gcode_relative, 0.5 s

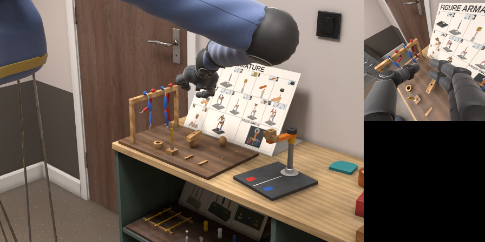R 762 -185 230, 55 60 -57, 58 -77 -25, 20, tips 0 -22 177, 15 20 178, -15 21 178. Base. Camera -769 -1289 825, 75 56 -35, 60 -80 -1

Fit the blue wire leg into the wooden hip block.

G91 G1 X31.0 Y98.3 Z-42.2 A5.2 B5.2 C15.6 S20.6
